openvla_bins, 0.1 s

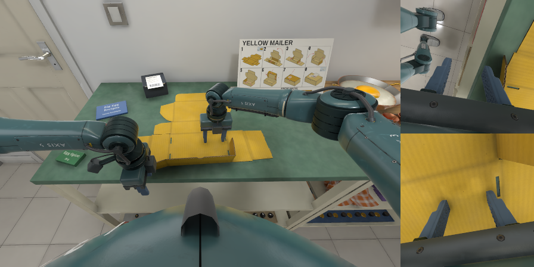R 56 21 666, 0 67 74, 100 -6 5, 60. L -160 144 490, 0 68 74, -7 -73 67, 50. Base. Head 0 48. Camera 523, 0 -67 -74

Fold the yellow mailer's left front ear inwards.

128 128 128 128 128 128 139 128 127 129 128 128 128 115 128 128 128 128 128
